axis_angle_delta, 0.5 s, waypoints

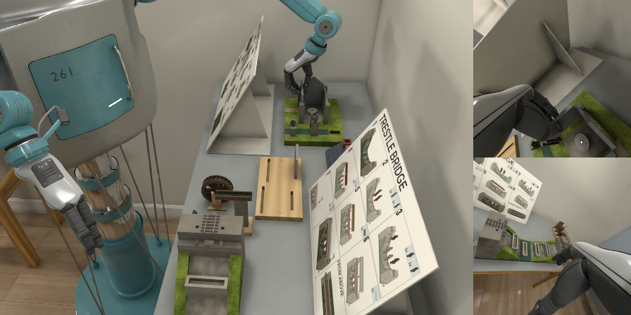R 404 -188 238, 0 0 -100, 100 0 0, 96, tips 15 -12 123, 21 106 124, 4 106 125. L 253 605 110, 17 11 -98, 74 64 20, 2, tips 16 -37 124, 22 -53 125, 4 -54 125. Base. Camera 955 -299 768, -58 51 -63, 69 73 -4

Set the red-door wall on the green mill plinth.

right position: 0.0 0.0 0.0
left position: 0.0 0.0 -2.8; rotation: 0.66 -0.75 0.01 1.9; gripper: 0.0; thumb: 0.1 -1.2 -0.4; index: -0.1 0.8 -0.3; middle: 0.0 0.4 -0.2
base: 0.0 0.0 0.0
